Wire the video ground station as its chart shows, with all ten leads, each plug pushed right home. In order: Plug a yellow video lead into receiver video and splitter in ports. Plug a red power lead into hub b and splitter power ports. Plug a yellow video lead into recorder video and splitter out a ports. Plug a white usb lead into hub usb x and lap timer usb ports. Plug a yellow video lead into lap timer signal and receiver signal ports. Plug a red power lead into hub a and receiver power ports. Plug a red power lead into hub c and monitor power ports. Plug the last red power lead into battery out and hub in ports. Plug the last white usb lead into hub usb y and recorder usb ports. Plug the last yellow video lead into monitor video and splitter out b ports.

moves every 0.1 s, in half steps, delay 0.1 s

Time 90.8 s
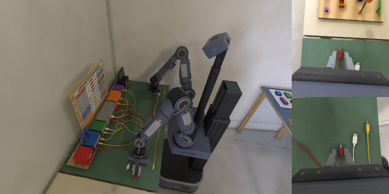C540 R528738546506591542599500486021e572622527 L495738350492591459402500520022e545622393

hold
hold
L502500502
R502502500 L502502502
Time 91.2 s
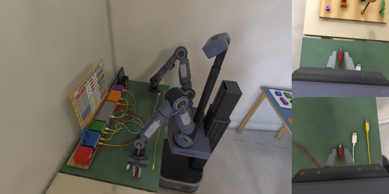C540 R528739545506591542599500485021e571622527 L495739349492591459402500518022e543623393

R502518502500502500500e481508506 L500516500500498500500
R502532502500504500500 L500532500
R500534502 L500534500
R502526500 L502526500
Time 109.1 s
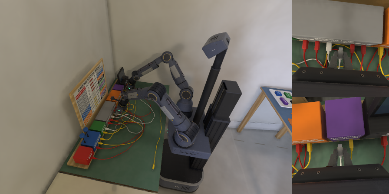C540 R459737543458591507517500599015e549640543 L446737472458591507517500599015e521640426

R486500501 L486498501
R486498501 L486498501
R488498501 L486498503
R486496501 L486498503
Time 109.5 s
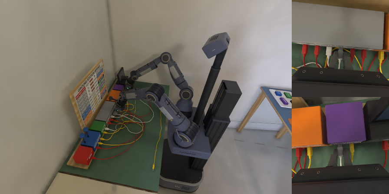C540 R456737543459591507517500599015e547642543 L443737472459591507517500599015e519641426

R482496502 L484498502
R480498502 L482498502
R480498502 L480498502
R484498502 L482498500
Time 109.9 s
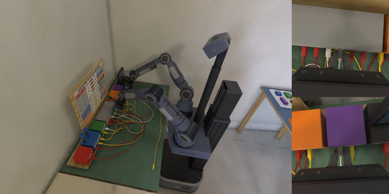C540 R454737543460591507517500598015e545644543 L441737473460591507517500599015e518643427

L486498501
hold
hold
R492498501 L492498499
R498498500 L498498498
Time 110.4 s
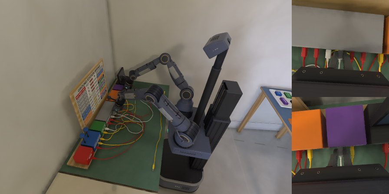C540 R454737543460591507517500599014e544644543 L441737473460591507517500599015e517644427

R502498498 L502498498
R502498498502500502511 L502498496500500502511
R502496498 L502498496
hold
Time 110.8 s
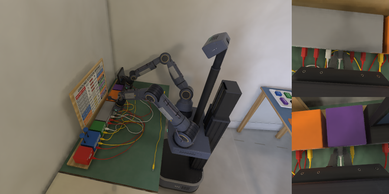C540 R454737543459591507517500599014e545643543 L441737473459591507517500598015e518643427

hold
R502498498
hold
R504494498 L504494498
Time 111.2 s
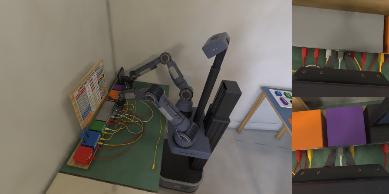C540 R454737543458591507517500599025e546643543 L441737472459591507517500599026e518643427

R510474497500502500500 L511474495
R522456498500504500500 L521456488500496500500
R548458503500516500500e543466496 L540458460500486502500e535460475
R571472511500528500500e552460487 L555472431500474502500
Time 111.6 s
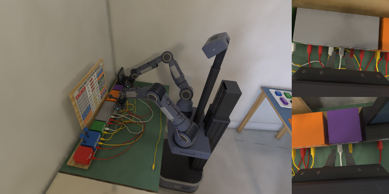C540 R458731543459591509520500598025e549640542 L444731470458591506515500599026e521639425

R583486514500534500500 L563488414500466502500
R585498514500536500494 L565500410498464502494
R583504516500536500500 L565506408498464500500
R583506516500538500500 L565506408498464500500
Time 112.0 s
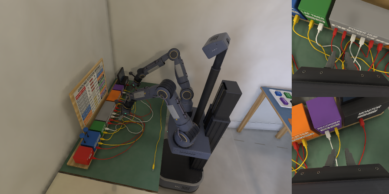C540 R476729547462590519545500589025e560631538 L458729452456590495490501599026e533629420

R583504514500538500500 L565504408498464502500
R587504517500538498500 L565504406498462502500
R587504517500536498500 L565504408498462502500
R585504514500538500500 L567504408498464502500
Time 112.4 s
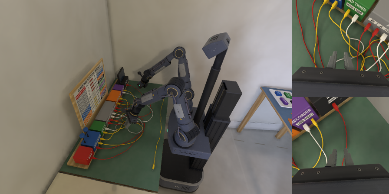C540 R494730551469591529568500573019e569625534 L472730431459589482462501593020e544623416

R585504514500538500500 L567504408498464502500
R587504515500538500500 L567504408498464500500
R587504515500538498500 L567504406498462500500
R587504515500538498500 L569504406498462502500
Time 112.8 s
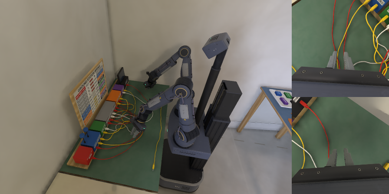C540 R513732554478590536586501551019e579622532 L487731412464589471439501579020e553619411

R587504515500538500500 L569504408498464502500
R589504515500538500500 L569504408498464502500
R587504513500536500500 L567504410498464502500
R587504515500536500500 L569504410498462502500
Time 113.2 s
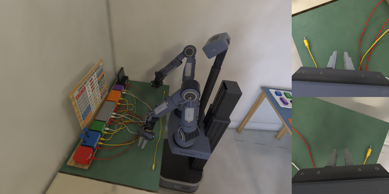C540 R532733557489591541597500524019e589621532 L502732391472588461419501559020e560617403

R585504514500538498500 L569504410498462502500
R585506512500538498500 L569506412498464502500
R569510509500532500500 L558510425498468500500
R554516507500528500500 L546514442498470500500
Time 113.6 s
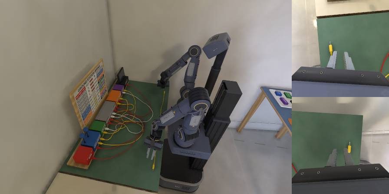C540 R550734560501591542600500497019e598621531 L516734372483587454406500535020e567618388

R532520505500522500500 L528518465496478502500
R516522502500514498500 L512520483498486502500e452492582
R506514501500508498500 L505514494498492500500e462496557
R502504500500502500500 Le486500517
